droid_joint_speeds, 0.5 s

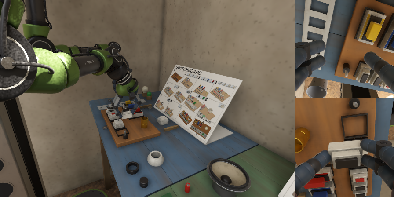R joints -43 -26 116 -29 -61 -121, 307 -58 932, 0 12 -99, -99 11 2, 37, tips 0 -26 144, 12 28 147, -12 28 146. L joints 10 -13 107 40 -95 90, 382 200 937, 0 0 -100, 11 -99 0, 51, tips 0 35 145, 12 -33 147, -12 -33 147. Torso joints 806. Base. Camera 73 -599 1226, 49 79 -36, 85 -52 3

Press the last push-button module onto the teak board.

[-0.36, 0.27, -0.44, -0.15, -0.03, 0.38, 0.82, 0.000, 0.000, 0.000, 0.000, 0.000, 0.000, 0.000, 0.000, 0.000, 0.00, 0.00, 0.00, 0.00, 0.00, 0.00, 0.59, 0.000, 0.000, 0.000, 0.000, 0.000, 0.000, 0.000, 0.000, 0.000, 0.000, 0.000, 0.000, 0.000]
